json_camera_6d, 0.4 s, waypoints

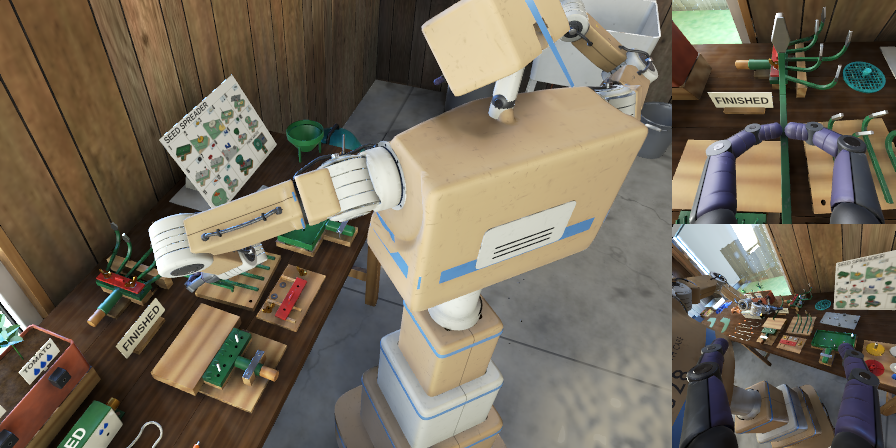R 266 -336 1191, -86 50 8, -10 -32 94, 126, tips 0 -74 146, 0 74 147. L -357 130 1256, -70 29 65, 33 -67 66, 2, tips 0 9 130, 0 -9 131. Base. Camera 1955, -1 -71 -71
{"right": {"position": [0.266, -0.336, 1.191], "rotation": [-0.494, -0.806, -0.325, -0.095, -0.321, 0.942], "gripper": 0.126, "thumb": [0.000, -0.074, 0.146], "index": [0.000, 0.074, 0.147]}, "left": {"position": [-0.357, 0.130, 1.256], "rotation": [-0.627, -0.684, -0.374, 0.333, -0.669, 0.665], "gripper": 0.002, "thumb": [0.000, 0.009, 0.130], "index": [0.000, -0.009, 0.131]}, "base": [0.000, 0.000, 0.000]}

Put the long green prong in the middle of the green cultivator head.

{"right": {"position": [0.265, -0.336, 1.191], "rotation": [-0.495, -0.806, -0.325, -0.095, -0.321, 0.942], "gripper": 0.126, "thumb": [0.000, -0.074, 0.146], "index": [0.000, 0.074, 0.147]}, "left": {"position": [-0.392, 0.205, 1.179], "rotation": [-0.619, -0.702, -0.352, 0.387, -0.663, 0.641], "gripper": 0.000, "thumb": [0.000, -0.008, 0.117], "index": [0.000, 0.017, 0.110]}, "base": [0.000, 0.000, 0.000]}
